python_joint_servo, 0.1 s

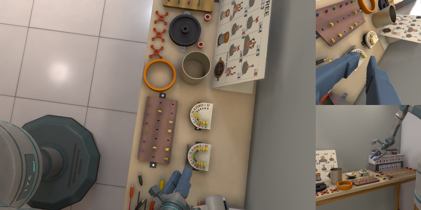R joints 9 51 95 70 51 -14, 669 83 189, 24 70 -67, 69 37 63, 20. Torso joints 380. Base. Camera 559 135 1301, 0 13 -99, 99 13 1
arm.servo_j([0.155, 0.899, 1.658, 1.226, 0.888, -0.237])
arm.gripper.move(0.020)
torso.move(0.380)
base.move(0.000, 0.000, 0.000)

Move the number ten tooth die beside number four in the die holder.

arm.servo_j([0.176, 0.920, 1.684, 1.345, 0.919, -0.226])
